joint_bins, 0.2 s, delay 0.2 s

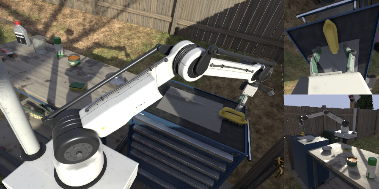R joints 37 61 104 0 90 -123, 739 -537 1085, -1 0 -100, -100 7 1, 75. Torso joints 441. Base. Camera -201 -306 1669, 73 30 -61, 45 -89 11

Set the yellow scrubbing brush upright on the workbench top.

128 128 128 128 128 128 152 128 128 128 128
